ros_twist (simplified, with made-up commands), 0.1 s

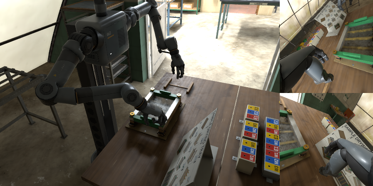R 467 -248 185, 0 0 -100, 86 50 0, 49, tips 17 14 123, 27 80 124, 6 80 124, -13 40 66. L 408 252 184, -1 0 -100, -78 62 0, 50, tips 17 -14 123, 27 -80 125, 6 -80 124, -13 -40 67. Base. Camera 794 -933 893, -41 71 -57, 88 46 -6

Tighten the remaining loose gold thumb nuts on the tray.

finished: true
